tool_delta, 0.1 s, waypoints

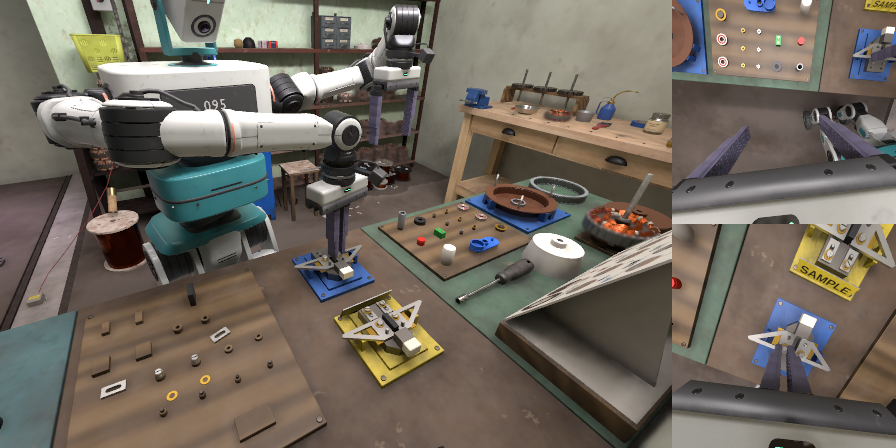R 11 402 555, 0 100 0, -71 0 -71, 10. L 154 226 842, 0 100 0, -74 0 -68, 128. Base. Camera 444, 1 52 85, 100 -2 0

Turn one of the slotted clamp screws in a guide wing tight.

R500494500501500579497 L501500500 B499500500
